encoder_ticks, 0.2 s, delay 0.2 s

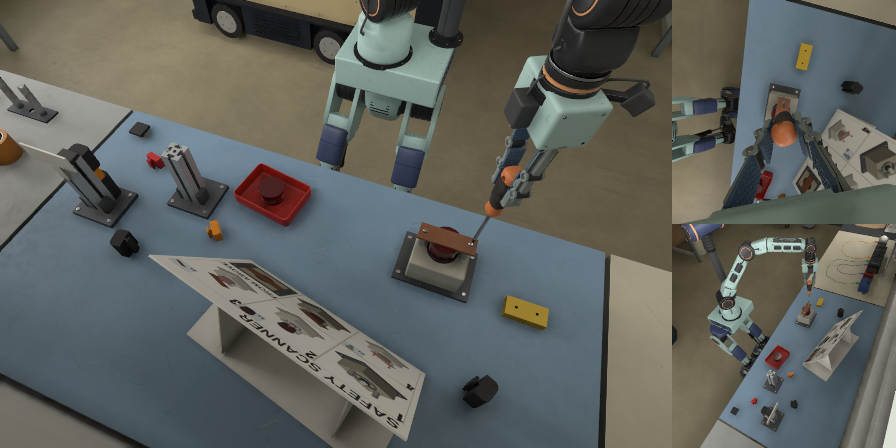R joints -53 33 -30 65 16 85 88, 488 332 1107, 0 0 -100, 88 47 0, 31. Torso joints 323. Base. Camera 922 234 1573, -49 -20 -84, -37 93 0
1439,2427,1702,2789,2233,3019,3052,31,323,0,0,2048

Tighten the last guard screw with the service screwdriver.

1505,2402,1823,2802,2165,3006,2522,0,323,0,0,2048
